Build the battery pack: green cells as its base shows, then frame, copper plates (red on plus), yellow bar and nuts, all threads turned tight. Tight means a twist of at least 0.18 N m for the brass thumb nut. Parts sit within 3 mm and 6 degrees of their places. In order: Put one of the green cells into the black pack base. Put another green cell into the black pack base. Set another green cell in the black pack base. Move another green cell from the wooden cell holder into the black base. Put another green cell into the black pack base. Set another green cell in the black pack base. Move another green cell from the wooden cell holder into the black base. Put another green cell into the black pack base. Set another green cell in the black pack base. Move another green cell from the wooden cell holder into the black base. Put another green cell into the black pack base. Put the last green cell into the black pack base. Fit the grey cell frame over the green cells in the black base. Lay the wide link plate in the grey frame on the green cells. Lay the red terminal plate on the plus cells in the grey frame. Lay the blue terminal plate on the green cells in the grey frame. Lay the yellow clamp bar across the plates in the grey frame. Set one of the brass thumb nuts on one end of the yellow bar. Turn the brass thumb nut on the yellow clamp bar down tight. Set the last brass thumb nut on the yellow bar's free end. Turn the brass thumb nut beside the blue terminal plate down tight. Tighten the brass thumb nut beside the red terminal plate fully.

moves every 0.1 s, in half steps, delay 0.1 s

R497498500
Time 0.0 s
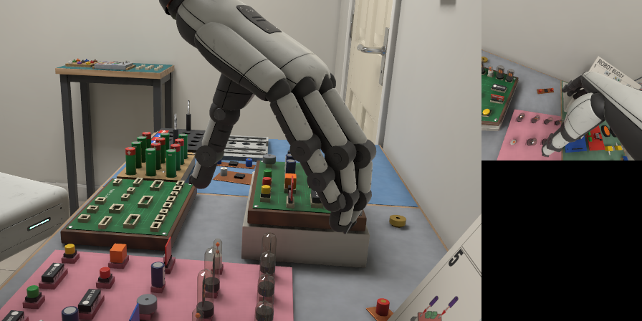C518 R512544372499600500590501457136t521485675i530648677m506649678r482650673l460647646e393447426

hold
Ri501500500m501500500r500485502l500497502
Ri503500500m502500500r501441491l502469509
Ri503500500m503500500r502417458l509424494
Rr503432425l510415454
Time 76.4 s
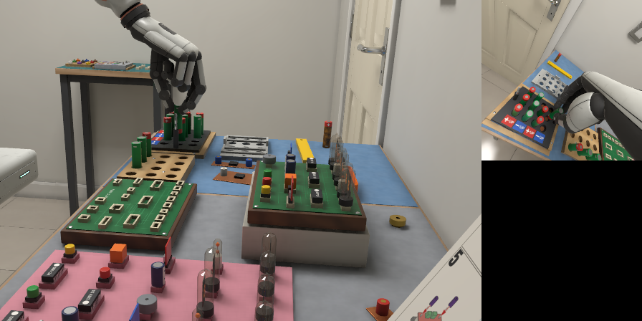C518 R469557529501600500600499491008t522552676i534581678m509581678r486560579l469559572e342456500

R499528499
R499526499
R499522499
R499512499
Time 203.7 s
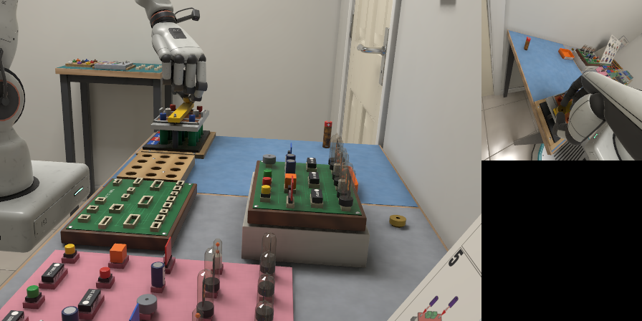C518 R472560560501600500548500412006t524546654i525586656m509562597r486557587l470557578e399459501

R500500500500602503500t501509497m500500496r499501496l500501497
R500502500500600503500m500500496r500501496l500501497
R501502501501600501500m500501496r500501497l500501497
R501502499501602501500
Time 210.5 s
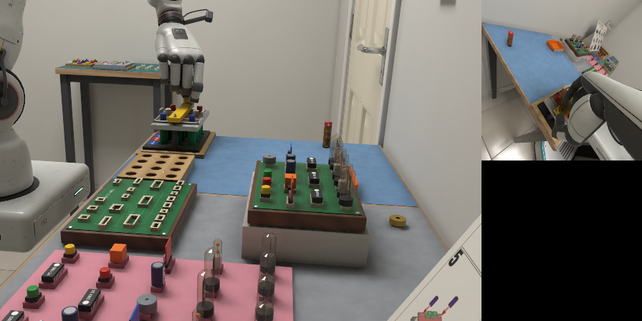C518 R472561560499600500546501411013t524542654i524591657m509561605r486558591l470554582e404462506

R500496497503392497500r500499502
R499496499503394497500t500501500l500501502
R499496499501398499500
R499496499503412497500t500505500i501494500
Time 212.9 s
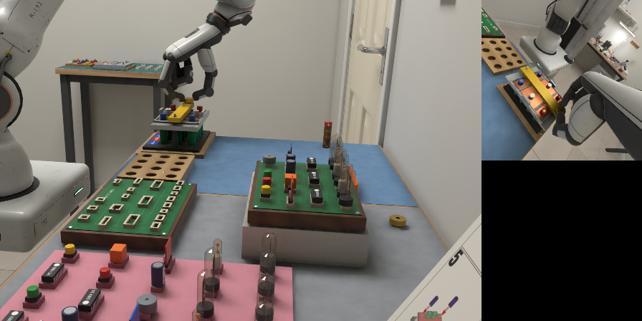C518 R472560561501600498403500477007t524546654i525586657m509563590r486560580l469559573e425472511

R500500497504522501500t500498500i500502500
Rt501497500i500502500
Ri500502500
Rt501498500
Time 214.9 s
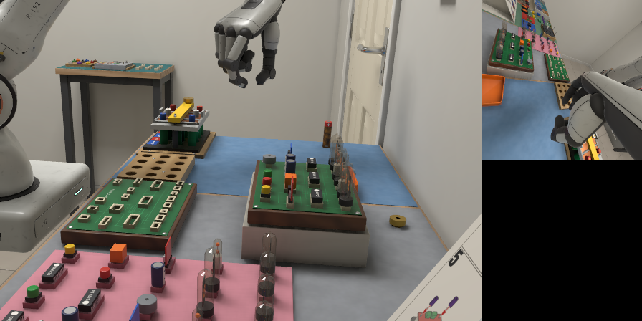C518 R513542508499600501440500420019t524538654i524595657m509561605r486557594l470555584e434472498

R567498409497462497500
R567498409497462497500
R567498409499462496500
R567500411499464496500
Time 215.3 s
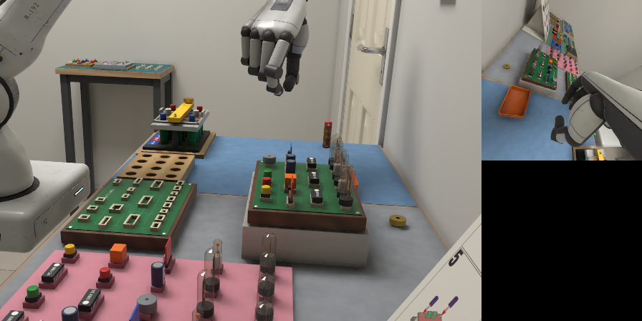C518 R528542488498600501464500407019t524538654i524595657m509561605r486557594l470555584e436472492

R565498410499464496500
R568498410499462496500
R568498410499462496500
R567498409499462496500
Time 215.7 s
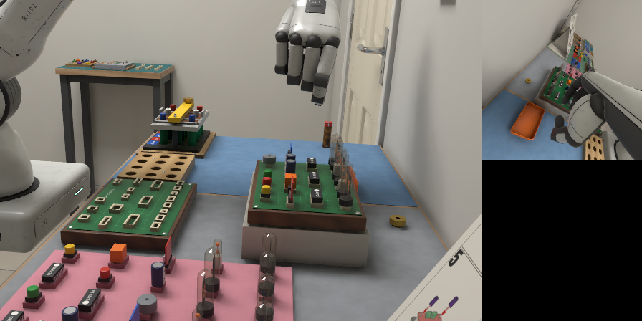C518 R541542472498600501487501401019t524538654i524595657m509561605r486557594l470555584e438473488

R567502409499462496500
R567510411499462496500
R565526413499462496500
R561542420499464496500
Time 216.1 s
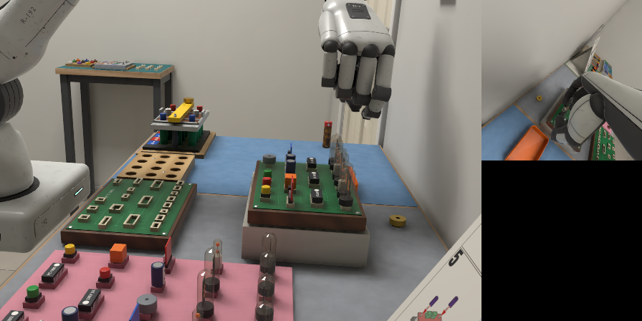C518 R555544452498600501515501401019t524538654i524595657m509561605r486557594l470555584e442475481

R553560429499464496500
R542578443500466494500
R531594457500476494500
R519600474500488494500
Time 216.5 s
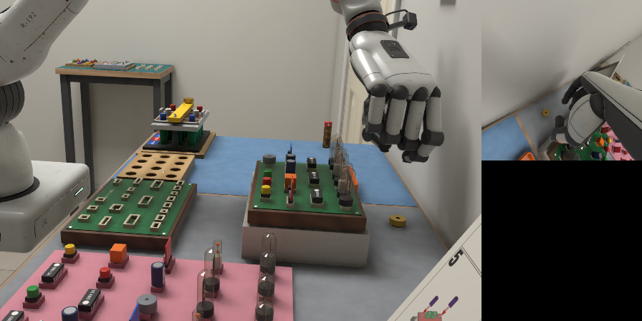C518 R566561437498600501541502409019t524538654i524595657m509561605r486557594l470555584e447480473

R510592487
R503570494499500496500
R500544500
R499522501
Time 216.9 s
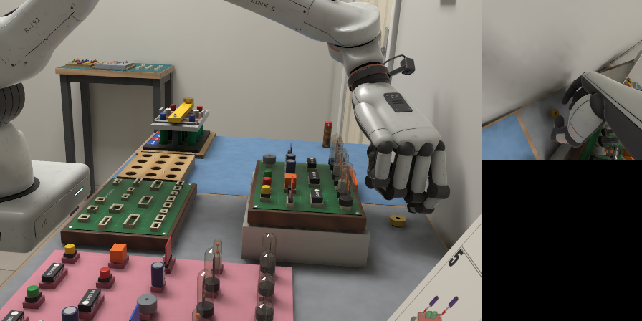C518 R568576435499600500542501409019t524538654i524595657m509561605r486557594l470555584e450483472

hold
hold
hold
R500500500
hold
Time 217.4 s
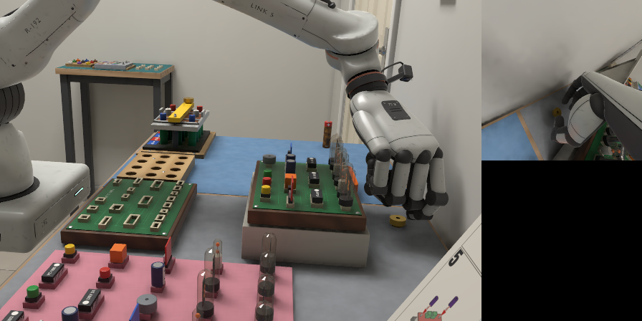C518 R568577435500600500542500409019t524538654i524595657m509561605r486557594l470555584e450483472

hold
R497498500
R497502500500498500500
R499510501500492500500
R500516503500490500500
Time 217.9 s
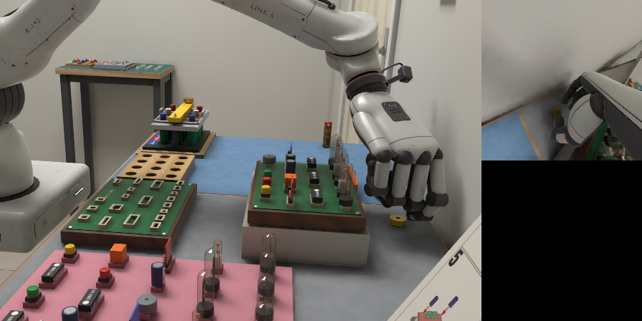C518 R568578436500600500544500410019t524538654i524595657m509561605r486557594l470555584e450483472

R499518501
R499516501t500505500i500495500
R499514499
R499508499i500495500
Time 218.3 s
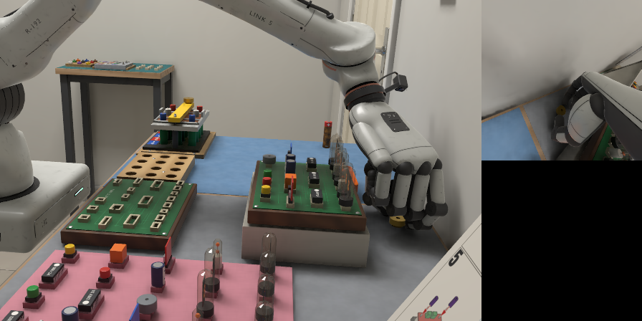C518 R568582436500600500547500412016t524540654i524593657m509561605r486557594l470555584e451484472

R497504500t501502500i501495500
Ri501495500
Rt500502500i500495500
Rt500503500i500499500
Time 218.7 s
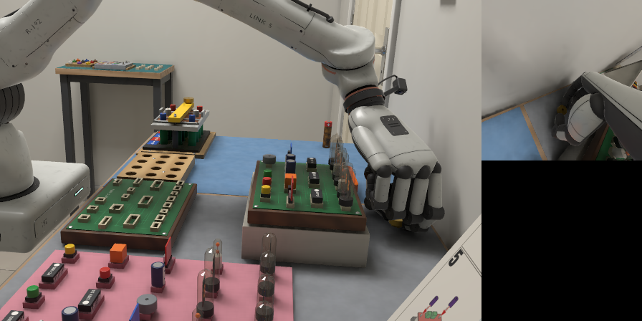C518 R568583436500600500547500412010t525543655i525587657m509561605r486557594l470555584e451484472

Rt500500499i500498499
Rt501502498i501496498m500500497r500501497l500500498
Rt501504498i501494497m500500495r500500496l501500496
Rr500500496
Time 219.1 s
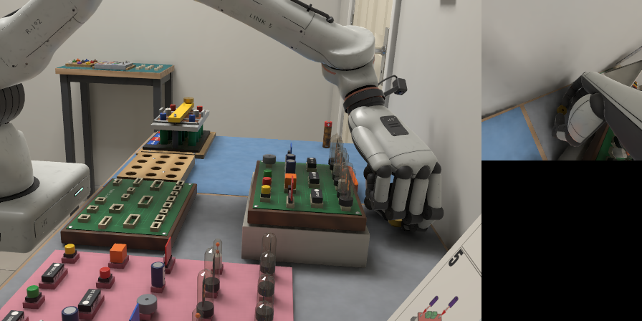C518 R568583436500600500547500412009t525543654i525585656m509562603r486557592l470556583e451484472

Rt500506498i501494498m500500495r500500496l501501496
Rm500500496r500500496l501501496
R499484499m500500496r500501496
R499458499t501506499m500500496r500501496l500501497
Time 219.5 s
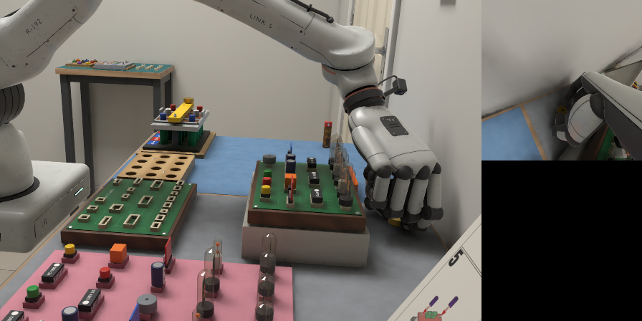C518 R568583436500600500547500412008t524544654i526585656m509562597r486557587l470556578e451484472

R494428503500498500500m500500496r500501496l500501497
R489406509500494500500m500500496r500501496l500501497
R482396516500488500500m500501496r499501497l500501497
R469396523500484500500
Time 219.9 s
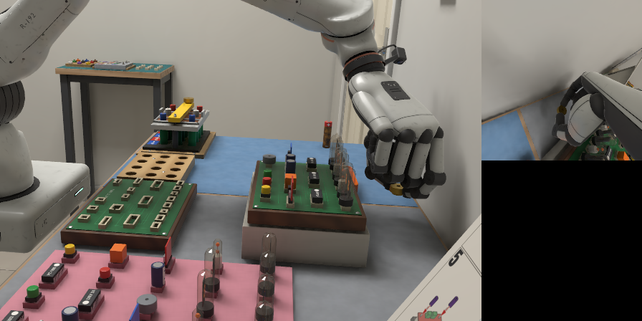C518 R566564438500600500551500414008t524544654i525585656m509562591r486558582l470558574e444477473

R455408535500480500500t501506498m500502498r499502498l500501499
R444420546500480500500
R433434555501480501500
R423452562501480501500
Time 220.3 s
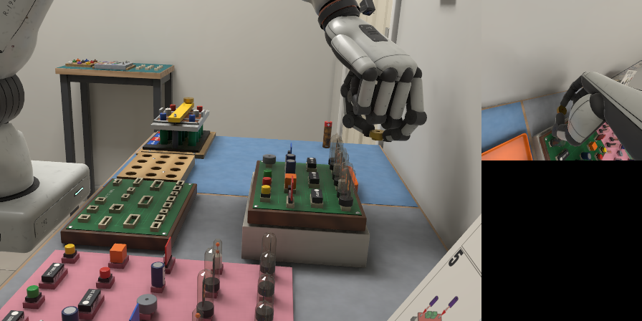C518 R557548446501600499562499421009t524544654i525585656m509564589r486560580l469559573e432469475

R419468566501480501500
R416484569501480501500
R415492571501480501500
R413498569501480504500r500502499
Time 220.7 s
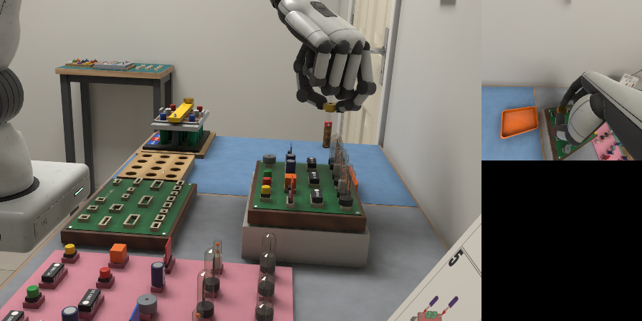C518 R540542460501600499573498432009t524544654i525585656m509564589r486560580l469559573e412459478

R413500569501480504500
R415500571503480503500
R415500571503482503500
R415500571503480503500
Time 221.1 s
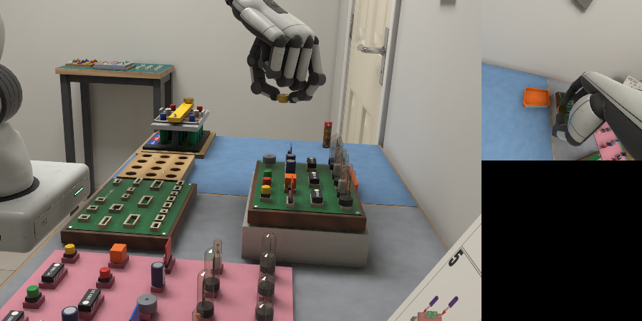C518 R519542478501600499583499445009t524544654i525585656m509564589r486561579l469559573e388456479

R415500571503480503500
R416500569501480501500
R415502571503480503500
R415502571501480504500
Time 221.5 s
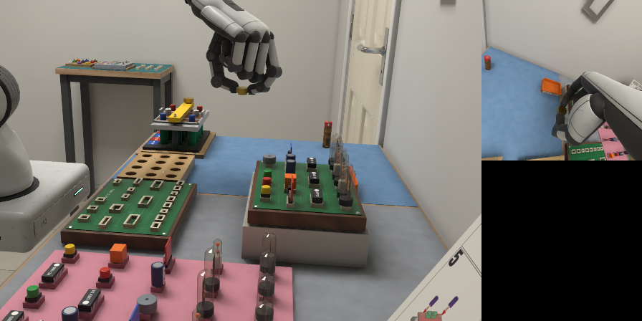C518 R503542491502600499590498456009t524544654i525585656m509564589r486561579l469559573e374456476

R415500571501480504500
R418500570503480503500
R418502570503480503500
R418506570501480504500
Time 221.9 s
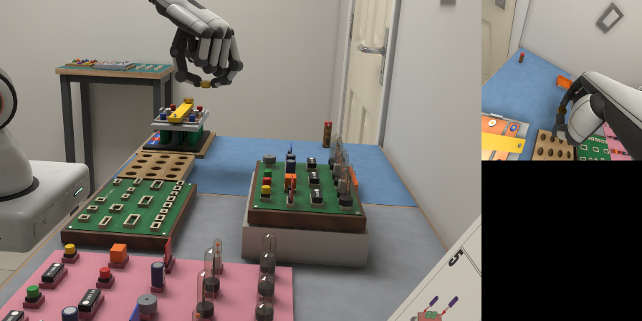C518 R485542506502600499595498470009t524544654i525585656m509564589r486561579l469559573e361460467

R423522565503484506500
R439552552503490506500
R458568535
R480560517503500503500
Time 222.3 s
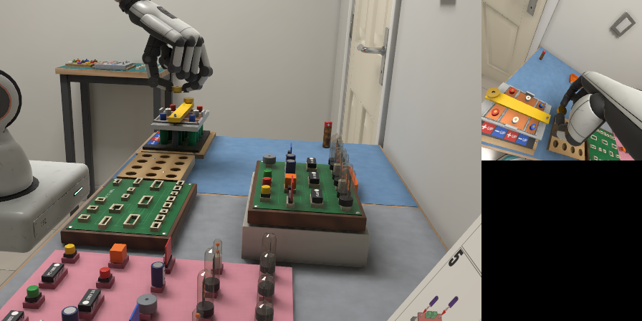C518 R470549519501600499598499480009t524544654i525585656m509564589r486561579l469559573e359463456

R496540504
R500520500
R499508499
hold
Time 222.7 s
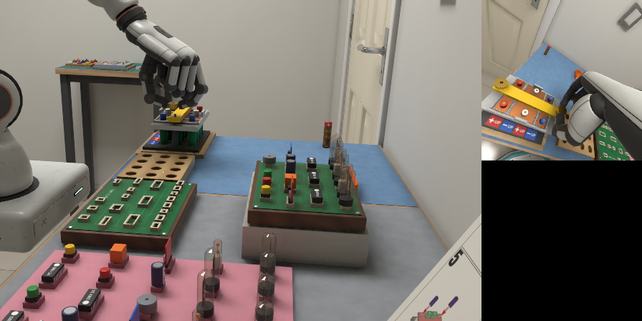C518 R469557521500600500598500479009t524544654i525585656m509564589r486561579l469559573e361462456

hold
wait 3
R503500500
hold
hold
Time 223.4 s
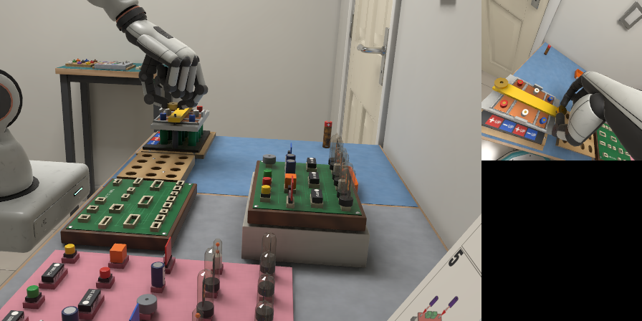C518 R469557521500600500598500479009t524544654i525585656m509564589r486561579l469559573e361462457

hold
R503504500
R506510500
R506512500
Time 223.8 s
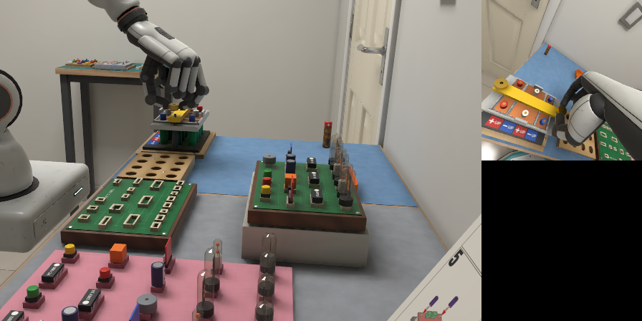C518 R470558521500600500598500479009t524544654i525585656m509564589r486561579l469559573e362461458

R503508500
R501506499
R500506497
R499506499
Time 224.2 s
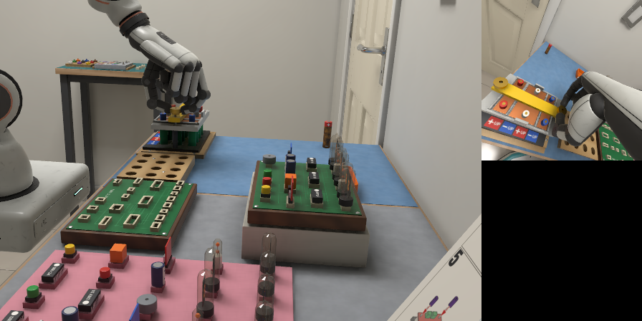C518 R470560521500600500598500479009t524544654i525585656m509564589r486561579l469559573e363461458

R499506499
R501504499
R501502499
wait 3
R501502499500520500500t502509497i501493498
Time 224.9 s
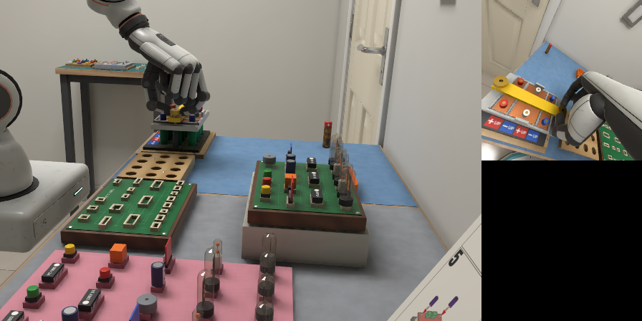C518 R470561521500600500598500479009t524544654i526584656m509564589r486561579l469559573e363461458

R499502499500544500500i501493497
R499502499500568503500
R499502499500588503500
R499502499499602501500
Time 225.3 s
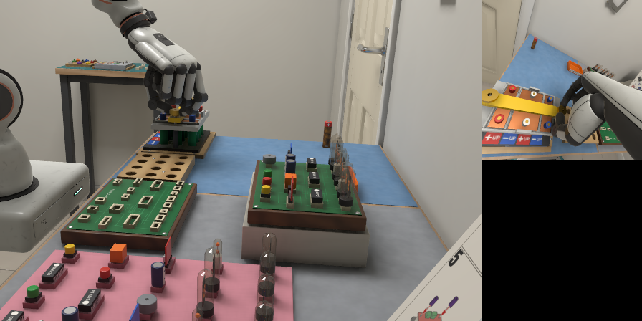C518 R470561521500600501587500451008t525544654i525584656m509564589r486561579l469559573e371458463

R499502499499606501500
R499502499500608503500
R499502499500610503500
R500502500499610504500
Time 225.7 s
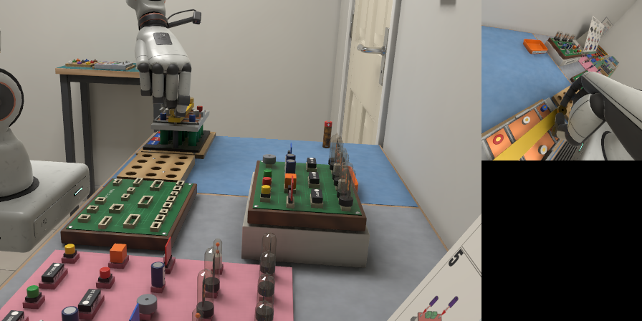C518 R469561521502600501528500404009t525544654i525584656m509564589r486561579l469559573e389456481

R500502500500610503500
R501502499500608503500
R500502500503608503500
R501502499503610503500
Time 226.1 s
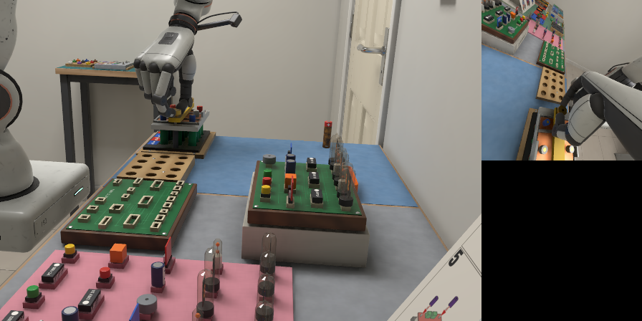C518 R469561521501600499449500414008t524544654i525584656m509564589r486561579l469559573e405459493

R501502499503610503500
R501502499501604501500
R501500499503596500500t502507497i501495498
R501500499503578500500t500502499i500498499
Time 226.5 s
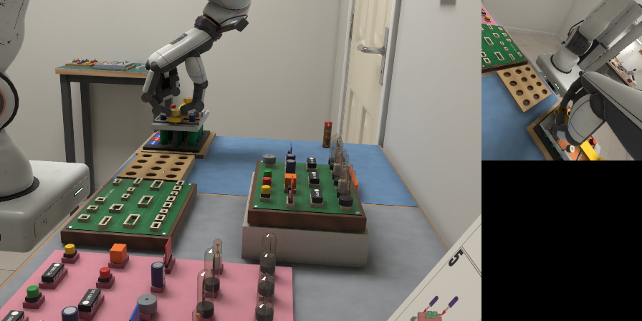C518 R469561522500600498401500486008t524545654i525584656m509564589r486561579l469559573e413461491

R500500497503556500500t500499500i500501500
R500500497503532500500t500498500
Rt501498500i500502500
Rt501498500i500502500
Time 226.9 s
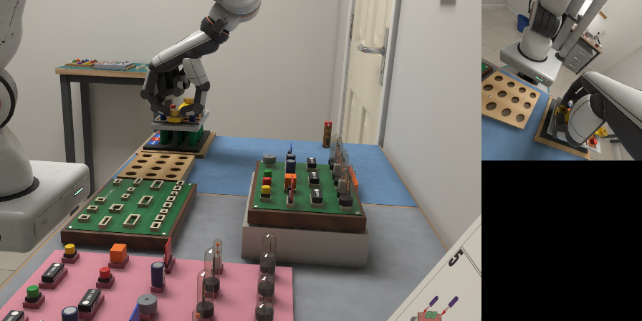C518 R469561522500600499402500520011t524543654i525586656m509564589r486561579l469559573e412460488

Rt500498500
R499498499501496499500t499500500
R499498499501480499500t500501500i500501500m500499502r500499501l500499501
R501496499500458500500i499502500m500499505r500498503l500499502
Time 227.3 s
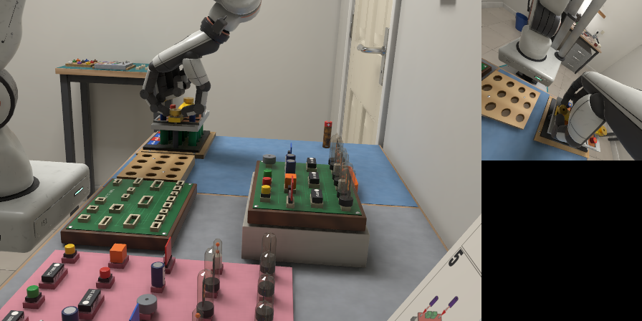C518 R469561522500600499402500520013t524541654i525588656m509564589r486561579l469559573e412460488

R501496499500432500500m500499508r500498506l501498505
R499498499500412500500m500500508l501499504
R496500499497400500500t500500501m500499506
R497498500497396500500m500499504r500500503l500500502
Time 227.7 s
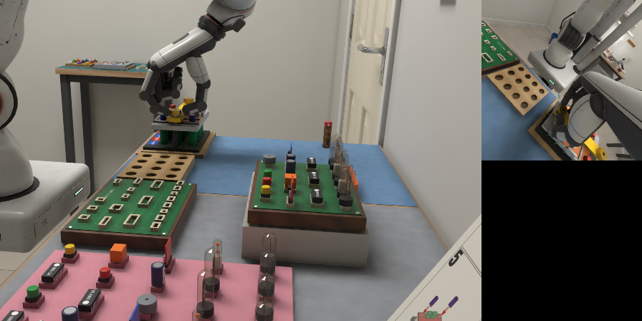C518 R469561522500600501404501472013t524542654i525590656m509563597r486559585l469557577e413461492

R499498499497392500500m499500503l500500504
R499498496497392500500m499500503r500500503
R497498497499392499500m500500503r500500503
R499498499499392499500m500500503r500500503l501500502
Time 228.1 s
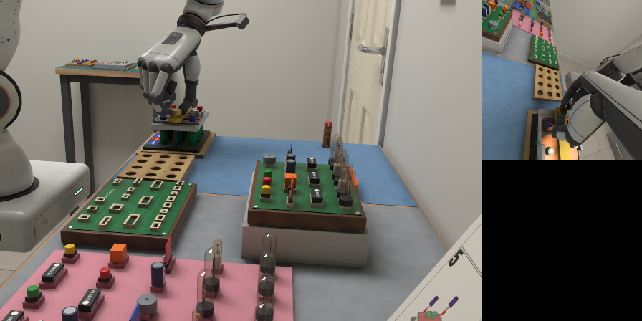C518 R469561522499600501462501407013t524542655i525590656m509562602r486559589l469557581e401458491

R499498496499394499500m500500503r500500503
R500498497499392499500r500499502l501499502
R500496497500394497500r500499502
R500496497500392497500t500501500
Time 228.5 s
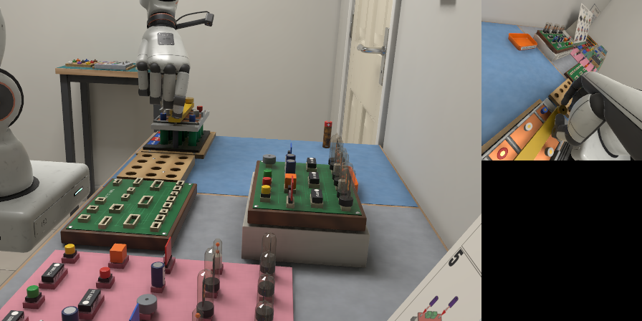C518 R469561521499600500531501405012t524542655i525590656m509561605r486559592l470557583e389456482

R500498497500398497500r500499501l500499501
R500498497503406497500t500503500i500497500r500499501
R500498497503424497500t500505500i501495500
R500496497503448497500t500499500
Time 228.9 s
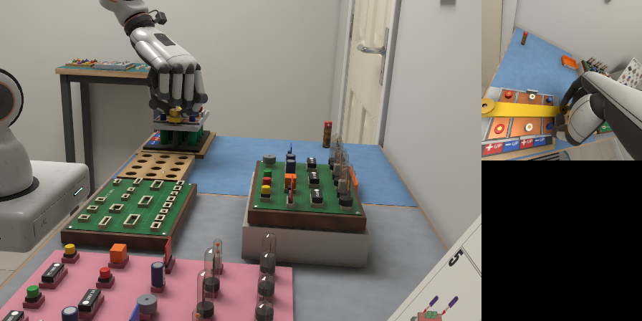C518 R469561521499600499589501453011t524543655i525590656m509561605r486557593l469555584e371458463

R499496499501492499500t500499499i501495500
R499498499501532499500t500502498i500498498m500501499r500500499l501500499
R500500500501566499500t501507498i501495497m500500496r500500496l501501497
R500500500500590500500t501509497i501492496m500500495l501501496
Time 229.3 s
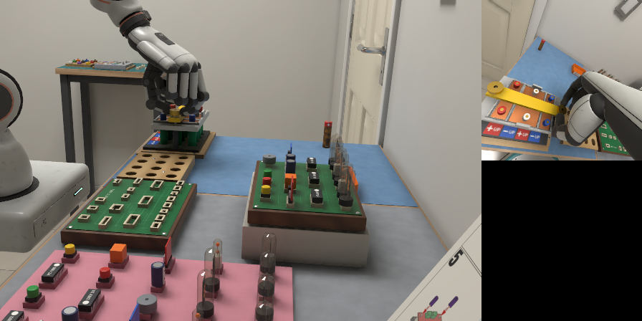C518 R469561521500600500593500464009t524544654i525587657m509561605r486557594l470555584e368459460

R499500501500602500500m500500495r500500496l501501496
R500500500499604501500t501509497i501492497m500500495r500500496l501501496
R500500500499608501500m500500496r500500496
R501500501500610503500m500500496r500501496l500501497
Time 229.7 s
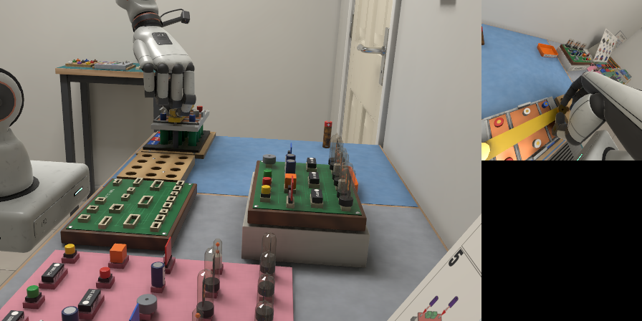C518 R469561521501600501546500411007t524545654i525586656m509562599r486557588l470556579e385456477

R501500501500608503500m500500496r500501496l500501497
R501500499500608503500m500500496r499501496l500501497
R501500499500606503500m500500496r499501496l500501497
R503500500501606501500
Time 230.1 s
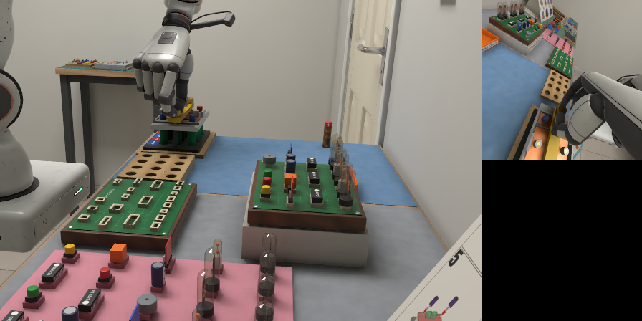C518 R469561522501600500457500410007t524545654i525586657m509562593r486558583l470558575e405459493

R503500500501608501500m500501497r500502498l500501498
R501500499504608501500
R503500497504604501500
R503498497503596500500t501506497i501494497m500501500r500501499
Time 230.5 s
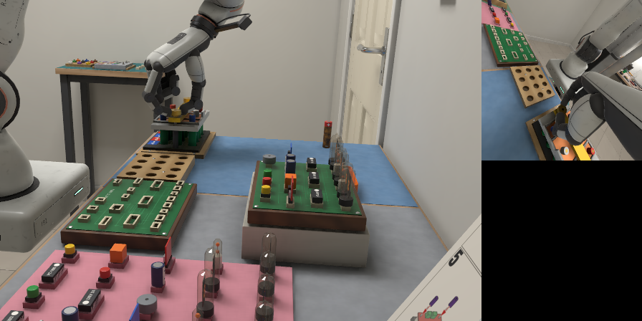C518 R469561522501600499409500459007t524546654i525586656m509563589r486560580l469559573e412461493

R503498497503578500500t500502499i500498499m500500501r499500500
R501498496504558499500t500499500i500501500r500499500
R500498497504530499500t500499500m500499500
R500498497503510500500t500498500i500501500
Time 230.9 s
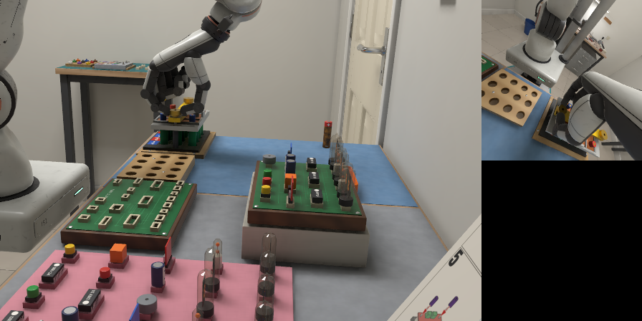C518 R469561522500600499402500519009t524544654i525588657m509563590r486559580l469559572e412460488

Rt501498500i500502500
R501500499501500499500
hold
R499498499
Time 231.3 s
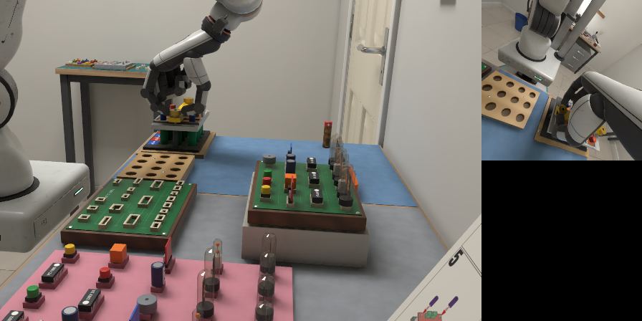C518 R470561522500600500402500521012t525543654i525590657m509562589r486559580l469559572e412460488

Rt500501500
Ri500500499
hold
R496500499
Ri500499500
Ri500500501m500500503r500499503l500499502
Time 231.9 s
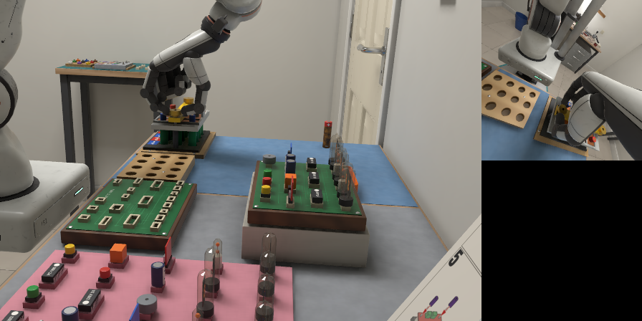C518 R469561522500600500402500521011t525543654i525590656m509562589r486559580l469559572e412460488

hold
Rt500499500i500501500r500500502l500499502
R499498499500490500500l501500501
R499498499500470500500
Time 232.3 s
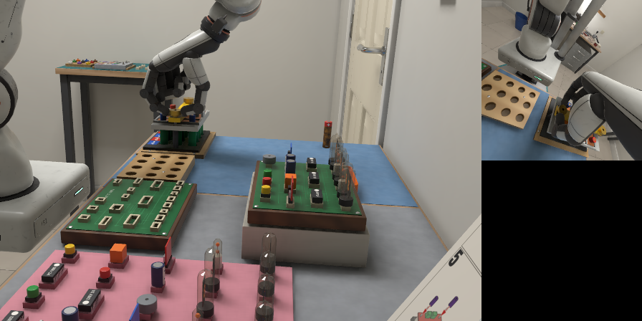C518 R469561522500600500402500520012t525543654i525590657m509562592r486558583l469558575e412460488

R497498497500446500500m500499504r500499503l501500502
R497498497500424500500m500499508r499500505l500500504
R497498497499408499500m500500509r500500505l501498507
R499500499497398500500m500500508r500500505
